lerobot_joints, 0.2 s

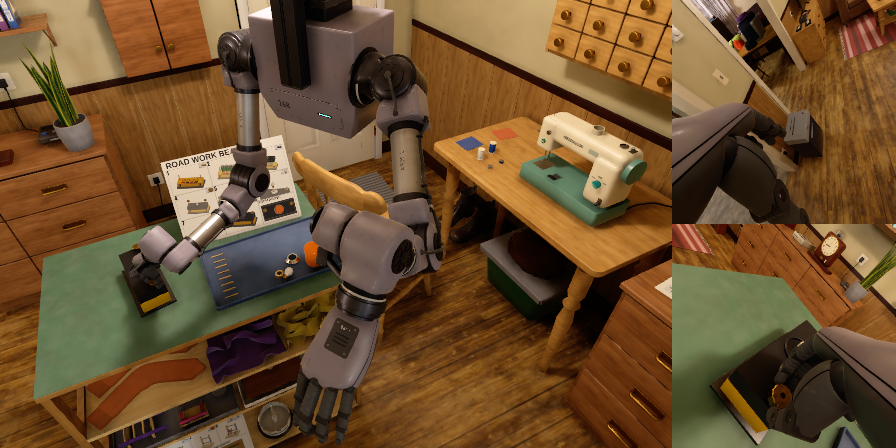R joints 9 -4 74 -40 -88 98, 439 -345 96, -1 1 -100, -7 -100 -1, 25, tips 14 26 124, 22 67 125, 5 66 125, -12 43 56, -28 40 51. L joints 41 28 99 29 -102 4, 592 425 470, 0 0 -100, -100 0 0, 96, tips 15 12 123, 26 -105 124, 5 -106 125, -16 -106 122, -40 -102 103. Torso joints 735. Base. Camera 840 642 1050, -61 -46 -65, -57 82 -5
{"right_j1.pos": 9.0, "right_j2.pos": -3.9, "right_j3.pos": 74.0, "right_j4.pos": -40.3, "right_j5.pos": -87.6, "right_j6.pos": 97.8, "right_grip.pos": 27, "right_thumb_x.pos": 14.3, "right_thumb_y.pos": 26.0, "right_thumb_z.pos": 123.8, "right_index_x.pos": 22.3, "right_index_y.pos": 66.9, "right_index_z.pos": 125.0, "right_middle_x.pos": 5.0, "right_middle_y.pos": 66.1, "right_middle_z.pos": 125.2, "right_ring_x.pos": -11.8, "right_ring_y.pos": 43.2, "right_ring_z.pos": 55.9, "right_little_x.pos": -27.7, "right_little_y.pos": 40.0, "right_little_z.pos": 50.6, "left_j1.pos": 40.7, "left_j2.pos": 28.4, "left_j3.pos": 99.2, "left_j4.pos": 29.0, "left_j5.pos": -101.8, "left_j6.pos": 4.5, "left_grip.pos": 100, "left_thumb_x.pos": 15.0, "left_thumb_y.pos": 12.0, "left_thumb_z.pos": 123.1, "left_index_x.pos": 25.9, "left_index_y.pos": -105.4, "left_index_z.pos": 124.4, "left_middle_x.pos": 5.0, "left_middle_y.pos": -106.2, "left_middle_z.pos": 125.3, "left_ring_x.pos": -16.1, "left_ring_y.pos": -106.3, "left_ring_z.pos": 121.7, "left_little_x.pos": -39.7, "left_little_y.pos": -102.0, "left_little_z.pos": 103.2, "t1.pos": 734.6, "forward.pos": 0.0, "left.pos": 0.0, "turn_left.pos": 0.0}

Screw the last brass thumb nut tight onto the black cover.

{"right_j1.pos": 1.2, "right_j2.pos": -2.7, "right_j3.pos": 83.6, "right_j4.pos": -38.5, "right_j5.pos": -73.2, "right_j6.pos": 76.2, "right_grip.pos": 41, "right_thumb_x.pos": 14.3, "right_thumb_y.pos": 18.8, "right_thumb_z.pos": 123.8, "right_index_x.pos": 23.1, "right_index_y.pos": 73.5, "right_index_z.pos": 125.0, "right_middle_x.pos": 5.0, "right_middle_y.pos": 73.1, "right_middle_z.pos": 125.2, "right_ring_x.pos": -11.8, "right_ring_y.pos": 42.2, "right_ring_z.pos": 60.9, "right_little_x.pos": -27.7, "right_little_y.pos": 39.0, "right_little_z.pos": 54.6, "left_j1.pos": 40.7, "left_j2.pos": 28.4, "left_j3.pos": 99.3, "left_j4.pos": 29.0, "left_j5.pos": -101.8, "left_j6.pos": 4.5, "left_grip.pos": 100, "left_thumb_x.pos": 15.0, "left_thumb_y.pos": 12.0, "left_thumb_z.pos": 123.1, "left_index_x.pos": 25.9, "left_index_y.pos": -105.4, "left_index_z.pos": 124.4, "left_middle_x.pos": 5.0, "left_middle_y.pos": -106.2, "left_middle_z.pos": 125.3, "left_ring_x.pos": -16.1, "left_ring_y.pos": -106.3, "left_ring_z.pos": 121.7, "left_little_x.pos": -39.7, "left_little_y.pos": -102.0, "left_little_z.pos": 103.2, "t1.pos": 734.7, "forward.pos": 0.0, "left.pos": 0.0, "turn_left.pos": 0.0}
